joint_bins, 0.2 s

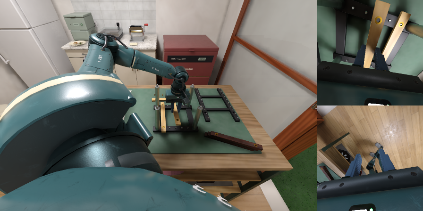R joints 141 74 -127 107 -74 99 -103, 388 -391 321, -1 1 -100, -73 -68 0, 46. L joints 102 74 -125 101 -91 67 -94, 407 421 93, 0 0 -100, -87 49 0, 23. Torso joints 475. Base. Head 57 43. Camera 74 70 568, 40 62 -68, 84 -54 0

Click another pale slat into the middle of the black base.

128 128 128 128 128 128 128 106 125 127 127 130 127 124 123 0 128 128 128 128 128 128
